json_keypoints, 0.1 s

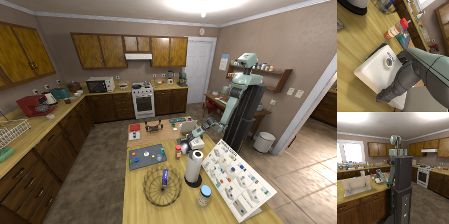R 558 99 1000, -6 -31 -95, 100 1 -7, 115, tips 30 -15 146, 26 133 143, 5 129 150, -16 127 145. Base. Camera 1090 860 1822, -26 -83 -49, -96 29 1
{"arm": {"points": [565.0, 135.8, 1114.2, 490.2, 97.7, 1005.0, 625.1, 99.5, 995.7], "thumb": [29.7, -14.8, 146.4], "index": [26.3, 133.1, 143.2], "middle": [5.2, 128.8, 149.8], "ring": [-16.2, 126.8, 145.2]}, "base": [0.0, 0.0, 0.000]}

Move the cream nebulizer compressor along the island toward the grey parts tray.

{"arm": {"points": [606.4, 125.6, 1120.7, 535.3, 86.9, 1010.3, 666.8, 90.3, 1003.0], "thumb": [23.3, 16.6, 149.3], "index": [26.1, 109.3, 149.7], "middle": [5.2, 110.3, 150.9], "ring": [-16.3, 119.1, 146.6]}}
